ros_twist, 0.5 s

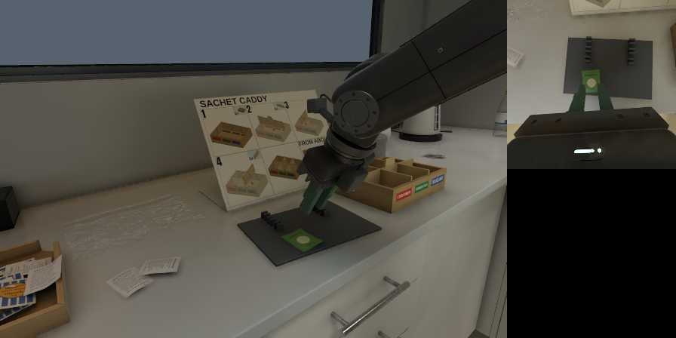R 411 -191 993, 44 -24 -87, -48 -88 0, 22. Base. Camera 286 269 1203, 44 -85 -29, -89 -45 -5

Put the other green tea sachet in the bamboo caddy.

twist: {linear: {x: 0.016, y: -0.009, z: -0.033}, angular: {x: 0.00, y: 0.00, z: 0.00}}
gripper: {position: 0.022}
cmd_vel: {linear: {x: 0.000, y: 0.000}, angular: {z: 0.000}}
